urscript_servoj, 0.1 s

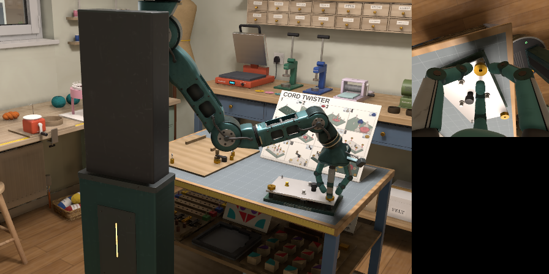R joints 68 27 81 8 -69 168, 287 -475 75, 0 0 -100, -55 83 0, 32, tips 0 -24 152, 21 12 152, -21 12 153. Torso joints 767. Base. Camera -1104 -643 651, 88 37 -29, 40 -92 2
servoj([1.1861, 0.4789, 1.4211, 0.1363, -1.2106, 2.9383])
rq_move(200)
set_thumb([0.000, -0.024, 0.152])
set_index([0.021, 0.012, 0.152])
set_middle([-0.021, 0.012, 0.153])
set_torso([0.767])
set_base([0.000, 0.000, 0.0000])

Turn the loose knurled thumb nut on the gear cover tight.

servoj([1.1862, 0.4830, 1.4320, 0.1356, -1.2260, 2.9409])
rq_move(199)
set_index([0.022, 0.013, 0.152])
set_middle([-0.022, 0.012, 0.153])
set_base([0.000, 0.000, -0.0004])
